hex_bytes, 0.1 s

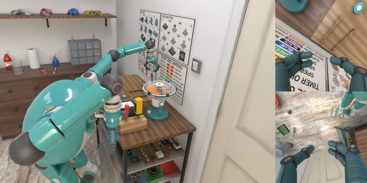R -73 490 559, 1 100 0, -8 1 100, 36, tips 0 -27 145, 12 26 147, -12 26 146. L 141 566 1542, 16 98 13, -84 6 55, 40, tips 0 29 129, 12 -28 130, -12 -28 130. Base. Camera 821, 1 44 90, 100 -3 0

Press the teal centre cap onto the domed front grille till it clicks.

800800800800800800B78800800800800800800800800800800800800800800800A9A8008148108007E78198007E1818800800800
